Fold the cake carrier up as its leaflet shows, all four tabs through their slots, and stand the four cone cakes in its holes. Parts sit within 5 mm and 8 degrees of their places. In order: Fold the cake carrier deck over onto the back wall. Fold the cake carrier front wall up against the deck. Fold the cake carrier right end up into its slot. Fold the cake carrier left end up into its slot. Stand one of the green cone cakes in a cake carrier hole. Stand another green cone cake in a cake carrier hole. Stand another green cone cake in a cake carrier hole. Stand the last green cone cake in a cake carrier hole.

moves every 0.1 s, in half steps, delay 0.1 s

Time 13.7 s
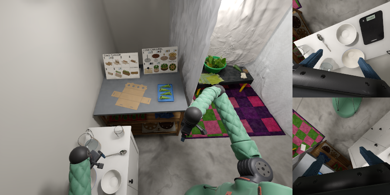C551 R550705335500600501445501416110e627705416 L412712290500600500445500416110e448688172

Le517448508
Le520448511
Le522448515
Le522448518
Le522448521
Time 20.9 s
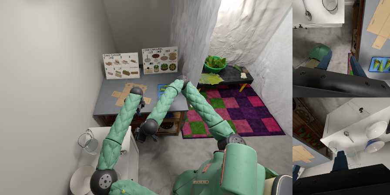C551 R467717337452587511477500403000e561691432 L472718389500600500524500597056e444666264

B531483496
B532483496
B532483496
B533483496
B533482496
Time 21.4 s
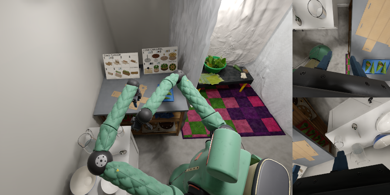C551 R459717356452587512475500403000e555691450 L466718408500600500525500597056e436666284

B532482496
B533482497
B532483497
B533483496
B533483496
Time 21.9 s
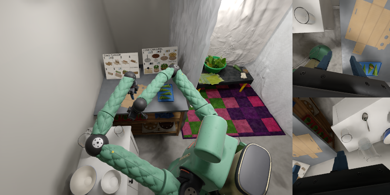C551 R452717377452587512474500403000e548691469 L459718428500600500526500596056e427666304

B532483496
B531483496
B530484497
B529485497
B528485496
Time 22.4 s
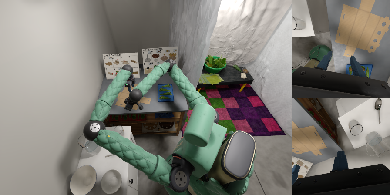C551 R444717396452587513473499404000e542691487 L452718448500600500528500596056e419666324

B527485497
B526486497
B525487497
B524487497
B523487497
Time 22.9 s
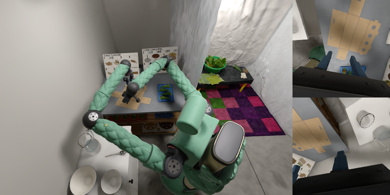C551 R439717413453587514472500404000e537691503 L447718464500600500529500596056e412666342

B521489498
B519490498
B518490498
B517491498
B515492498
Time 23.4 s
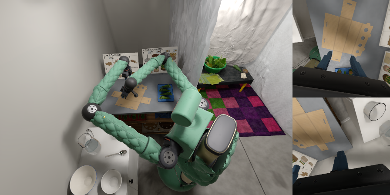C551 R434717425453587514471500404000e534691515 L443718477500600500530500596056e407666355

B513493498
B511494499
B510495499
B508496499
B505497499
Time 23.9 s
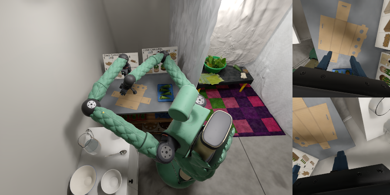C551 R432717433453587514470500405000e532691522 L441718484500600500530500595056e404666363

B504498500
hold
hold
hold
hold
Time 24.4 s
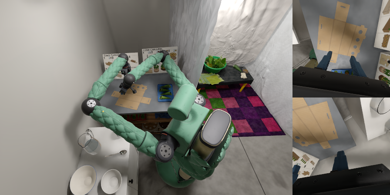C551 R431717434453587514470500405000e531691524 L441718486500600500530500595056e403666365

hold
R501506499 L501506499
R500544500501500501500 L501542499
R499584501 L503582500e484546518
R499606501500500503500 L503604503e482552519
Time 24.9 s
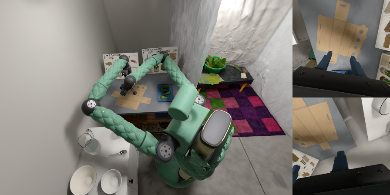C551 R432724435452587515470500405000e531693525 L441724486500600500530500595056e402668366

R500604503502502504500 L504600504e484554520
R503606503502502504500 L506604500e484558520
R501602501502500504500 L506600500e487558523
R501602501 L504602501501502501500e487560523
R501598501500500503500 L504596501e489558523
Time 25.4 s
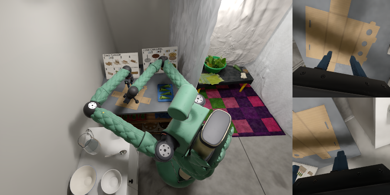C551 R431753436450585516469500405000e531710528 L442754487500600500530500595056e398680369

R500560500 L503558500
R501518499 L501516499
hold
hold
hold
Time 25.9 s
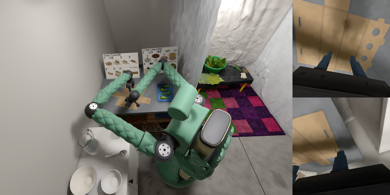C551 R431764436449584516469499405000e531718530 L442764487500600500531500595056e397687372

hold
L500498500
R500498500 L503496500
hold
R500496497 L501496499
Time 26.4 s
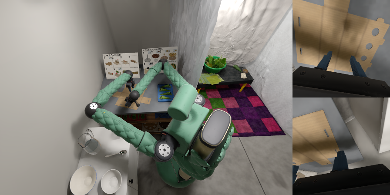C551 R431764437449584516469499405000e532718530 L442764488500600500531500595056e397687372

hold
hold
R500536497 L500538497
R500572497 L500578497e492550517
R499574501500502500500 L499582499e493548516
R500554503 L500558497e496540516
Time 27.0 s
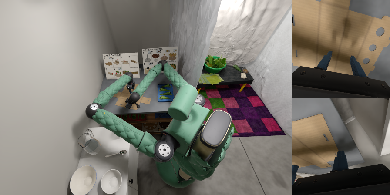C551 R431772437449585516469499405000e531723530 L442773488500600500531500595056e396691373

R504532501 L501536496e496532510
R506516500 L503516497e497526509
R504506501 L501508496e499520507
R502500504 Le500516508
R500498506
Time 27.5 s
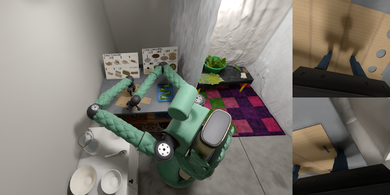C551 R432781438449584516469499405000e532729530 L442782488499600500531500595056e396696375

R500496503
R500490500
R499486499
R498488496
R497494492
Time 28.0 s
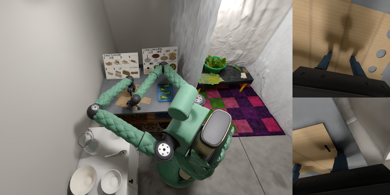C551 R432780439449585516469499405000e533728531 L442782488500600500531500595056e396695375

R497502492
R500508494
R503506500
R503498506
R503490506
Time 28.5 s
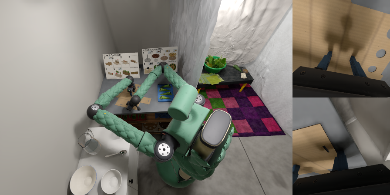C551 R431781438449584516468499405000e532729530 L442782488500600500531500595056e396695375

R501480501
R502466504
R505454510
R506450517
R508446524
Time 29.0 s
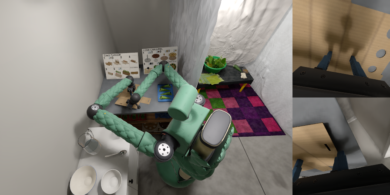C551 R432775440449585516469499405000e534725531 L442782488500600500531500595056e396695375

R511448532503500500500
R511458532
R503490508
R494524480
R491542469
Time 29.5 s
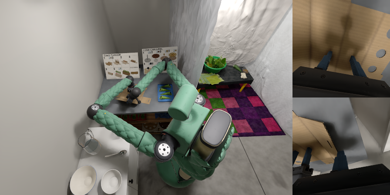C551 R434765445449584516469499405000e540719533 L442782488500600500531500595056e396696375

R491542469
R492532476 L501508496
R497518483
R500508489
hold
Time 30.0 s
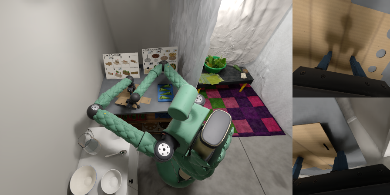C551 R432774439449584517469500405000e533725531 L442782488500600500531500595056e396695375

hold
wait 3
R501496499
hold
hold
hold
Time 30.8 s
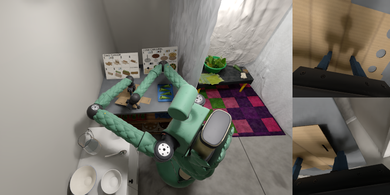C551 R432775438449584517469500405000e532725530 L442782488500600500531500595056e396695375

R500478494 L509486522501500499500
R498462493503500500530 L519466553504500498500
R500470500511500497500 L527464577507500498500e533508561
R504488507521500492500e477466487 L530474588507500498500e540512571
R506494511527500492500 L531482592507500498500e545522578
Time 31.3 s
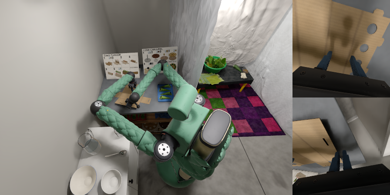C551 R431770438451584521469506405021e530720529 L446777501501600503531497595056e400695382

R505498513525500494500 L533484594507500498500e549526579
R506506514515500495500 L531486595507500498500e554528580
R506510517 L531486595507500498500e556530577
R506508511 L528492590507500498500e556532572
R503506503 L527502580507500498500e553538566
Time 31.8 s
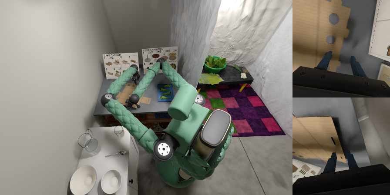C551 R433771443454583533470521407030e527714527 L455774528503600508531491595056e414699402

R500524497 L514520543506500500500e530538539
R498544496 L502532510
R500538497 L497522494
R501520499 L500506494
R501506499
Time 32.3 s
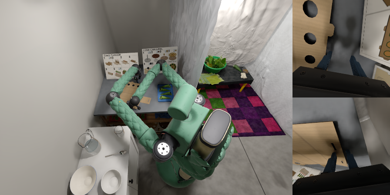C551 R433779443454583533470521407030e527719528 L458779536504599511531489594056e420704410

hold
hold
hold
hold
hold
hold
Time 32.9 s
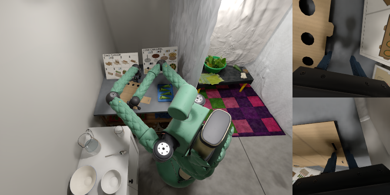C551 R433780443454583533470520407030e527719528 L458779536504599511531489594056e420704410

L501496496
hold
hold
hold
R503498500 L495494490
R506498503 L492492482
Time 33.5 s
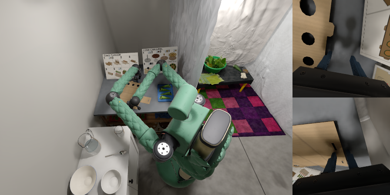C551 R433780444454583533470520407030e527719528 L458779535504599511531489594056e420704410

R504498504 L494494483
R503496503 L497494486
L497488489
R501496501 L495478487
R502486504 L495466482e498490496
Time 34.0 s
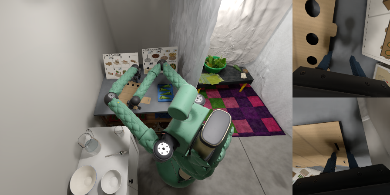C551 R434779444454583532470520407032e529719528 L457777533504599511531488594054e418703407

R503476508 L494456478
R503480508 L495452476
R502490507 L494452475
R502488510 L489448468e490482482
R503480511 L487444458e483476471
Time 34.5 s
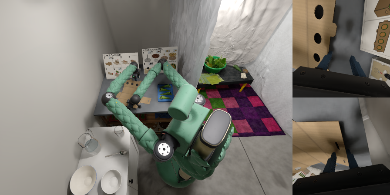C551 R434775445454583532470520407032e530717529 L455765528504599511531488594055e415697403

R505476513 L486446448e478478465
R505478513 L482450440e473480458
R503482511 L481458436496500502500e473484458
R503488506 L481466433493500502500e475490460
L481472433493500502500e476490458
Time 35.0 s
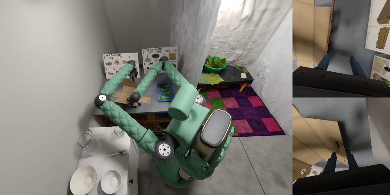C551 R435770448454583533470520407031e534714530 L451753514503599510531490595056e409687391

L479482431493500502500e476492458
R498502496 L481490433493500502500e476496461
R498508493 L481498433493500502500e476502461
R498514490 L481510433493500502500e475510463
R497520486 L481520436493500502500e476514464
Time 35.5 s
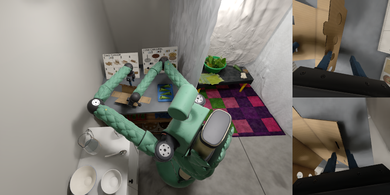C551 R435772448454583533470520407030e533715530 L445750496501600504531496595056e401682377

R497524486 L481526438e476516467
R498526487 L484532444496500502500
R500518492 L489532454
R500514494 L492534462
L495520479
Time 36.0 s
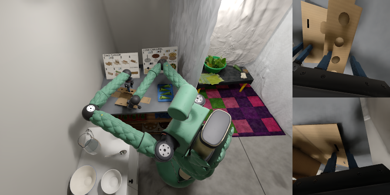C551 R434778445454583533469521407030e530718529 L440759482500600500531500595056e395684366

hold
hold
hold
L501502499499498501496
R501494496500498500500 L501506499496496502500
R501476490 L501510499
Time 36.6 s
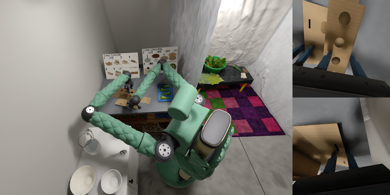C551 R434779445454583533470521407030e530719529 L440761480499600499530501595056e394686365

R499458480500496500470 L501512496
R492466459 L500510494
R487488447
R489498462490500502500
R494498483478500506500
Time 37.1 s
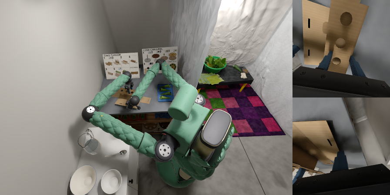C551 R433773437454583532472521406000e523715525 L440762480499600499529502596052e394686365

R501498496473500508500
R503500497476500508500
R501516501485500505500
R502532507 L501508496
R503530514 Le503506511
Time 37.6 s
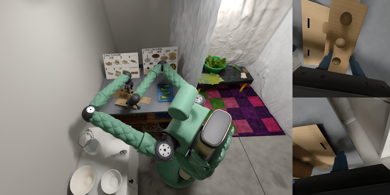C551 R432774435449584516471500404000e530724529 L440762480499600499529501596052e394687365

R506516517
R507506510
hold
R500498497
hold
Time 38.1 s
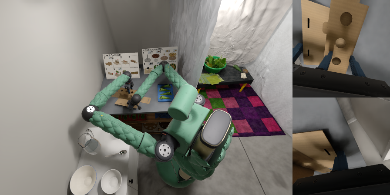C551 R433779439449584515471500404000e534727531 L440762480499600499529501596052e394686365

hold
R501492501
R503486503 L501506496
R503474506504500498500
R503464511510500498500
R506460517514500497500
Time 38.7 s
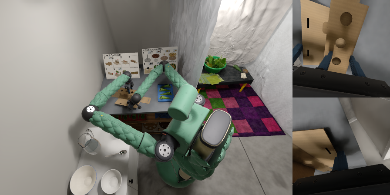C551 R433776440449584516471501404000e535725531 L440762480499600499529501596052e394686365

R508462521520500494500
R508466524520500494500
R508466527521500495500
R508470532521500495500
R510474534521502495500
